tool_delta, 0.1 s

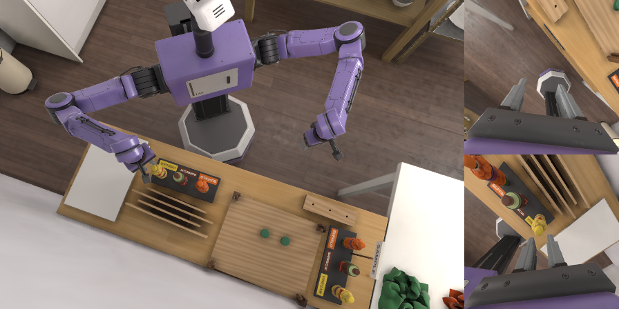R -310 1060 212, 1 100 -3, -78 -1 -62, 24. L 288 1047 287, 0 100 -1, -96 -1 -29, 60. Base. Camera 1303, 0 97 23, 100 0 0

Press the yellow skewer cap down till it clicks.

R478521495496517515507 L500501500500500500500 B500500500
